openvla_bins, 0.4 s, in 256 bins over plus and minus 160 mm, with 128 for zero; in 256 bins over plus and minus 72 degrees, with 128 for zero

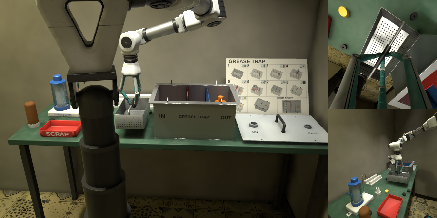R -141 -20 1309, 1 92 39, 100 2 -8, 0, tips 0 -5 199, 4 3 199, -4 3 199. Base. Camera 610, -1 -92 -39

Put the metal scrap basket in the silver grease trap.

127 79 107 128 128 128 26 128 128 128 128 128 128 128 128 128 128 128 128
